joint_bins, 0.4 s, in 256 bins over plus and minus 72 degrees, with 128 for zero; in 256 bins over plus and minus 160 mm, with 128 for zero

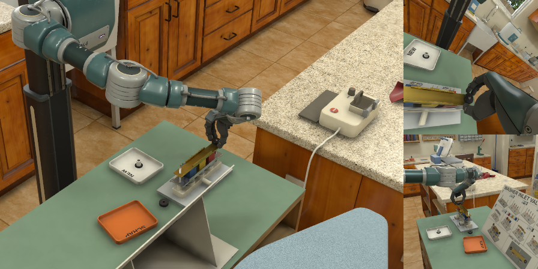R joints 83 2 -96 44 125 -97 -114, 541 70 959, -4 1 -100, -91 42 4, 26, tips 15 27 124, 24 66 125, 6 68 124, -11 43 56, -22 42 51. Torso joints 748. Base. Camera 1311 -1155 2045, -45 67 -59, 81 59 5

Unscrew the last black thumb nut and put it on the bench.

132 161 121 183 120 198 216 72 128 126 128 128 130 128 128 128 128 128 126 132 128 128 130 128 128 128 128
